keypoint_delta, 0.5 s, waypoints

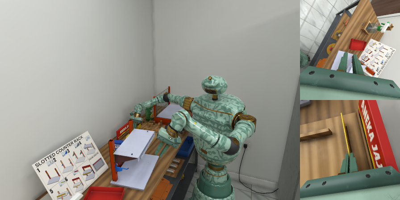R -177 847 1696, -24 87 -44, -91 -5 41, 2. L 27 568 868, -52 85 -5, -86 -51 6, 15. Base. Camera 900, -1 31 95, 100 3 0

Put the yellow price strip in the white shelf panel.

R571353420499498500507499496 L500500500 B500500500
